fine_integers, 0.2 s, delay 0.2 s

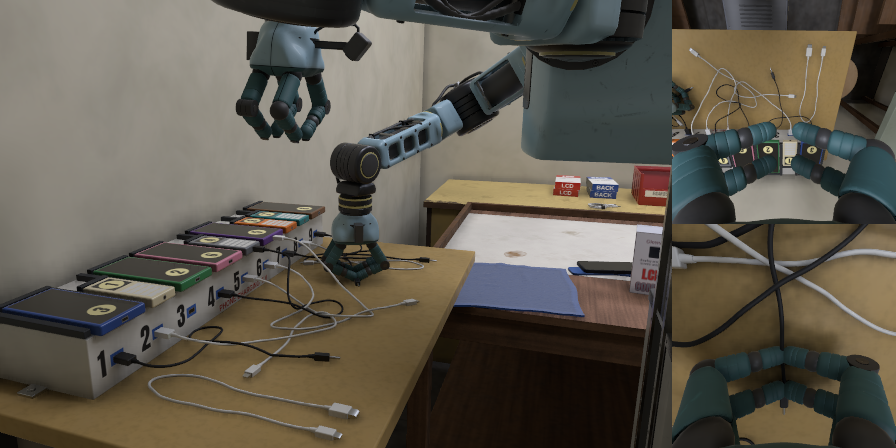R 412 -154 842, 2 -2 -100, -89 -46 0, 0, tips 19 -6 108, 19 5 108, -19 6 107, -19 -6 107. L 371 194 1128, 7 0 -100, -1 100 0, 13, tips 19 15 109, 19 -14 109, -19 -15 109, -19 15 109. Base. Camera 79 779 1199, 36 -90 -24, -93 -37 -1
41173,-15441,84218,26745,-16238,417,0,1855,-574,10828,1857,543,10819,-1857,585,10659,-1857,-563,10660,37111,19433,112825,-108,30697,56,1269,1857,1456,10890,1857,-1433,10886,-1857,-1453,10913,-1857,1459,10922,0,0,0

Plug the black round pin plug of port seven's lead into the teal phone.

41180,-15444,85651,26695,-16253,455,44,1855,-323,10726,1857,197,10618,-1857,434,10658,-1857,-410,10659,37156,19417,112813,-106,30702,58,1252,1857,1472,10899,1857,-1408,10916,-1857,-1415,10893,-1857,1503,10900,22,0,-6
